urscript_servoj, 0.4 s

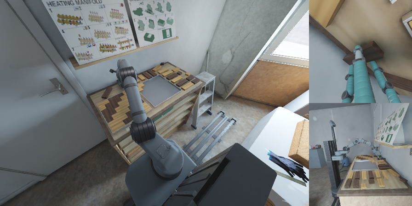R joints -8 26 54 58 5 42 51, 840 -132 44, 56 -1 -83, -83 1 -56, 53. Torso joints 678. Base. Camera 2 120 660, 52 -41 -75, -62 -79 0
servoj([-0.1394, 0.4571, 0.9510, 1.0043, 0.0895, 0.7381, 0.8919])
rq_move(150)
set_torso([0.678])
set_base([0.000, 0.000, 0.0000])

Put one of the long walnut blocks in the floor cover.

servoj([-0.1217, 0.4417, 0.8853, 0.9929, 0.0408, 0.8260, 0.8973])
rq_move(171)
set_base([0.000, 0.000, 0.0001])
